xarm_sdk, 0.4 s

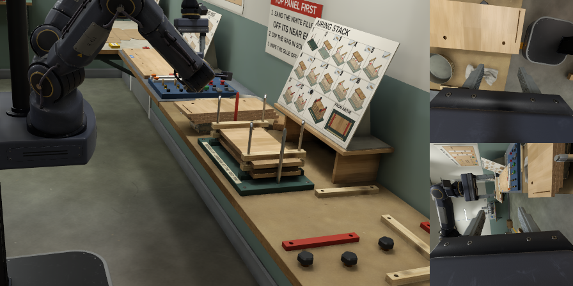R 456 -101 245, 23 96 -18, 1 -19 -98, 64. L 524 135 241, 2 -18 -98, -100 -8 0, 66. Base. Camera -6 -1556 606, 33 87 -36, 94 -33 8
right.set_servo_cartesian([456.0, -101.1, 244.7, -100.4, -3.2, -13.2])
right.set_gripper_position(495)
left.set_servo_cartesian([524.3, 135.1, 241.3, -179.7, -10.3, -85.7])
left.set_gripper_position(510)
base.move(0.0, 0.0, 0.0)

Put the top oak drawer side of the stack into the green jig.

right.set_servo_cartesian([456.1, -101.1, 244.7, -100.4, -3.2, -13.2])
left.set_servo_cartesian([558.8, 133.2, 227.0, -179.8, -10.3, -85.7])
